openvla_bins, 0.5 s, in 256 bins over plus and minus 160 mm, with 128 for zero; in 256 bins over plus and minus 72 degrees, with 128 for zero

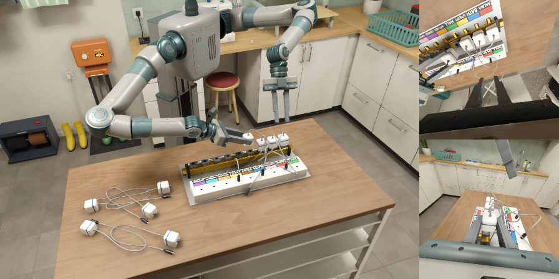R 159 -4 1297, 88 18 45, 27 60 -76, 39. L 289 -81 1212, 8 100 5, 100 -8 0, 29. Base. Camera 949, -5 -79 -62

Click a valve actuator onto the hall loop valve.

137 140 140 128 129 127 58 128 128 128 128 128 128 57 128 128 128
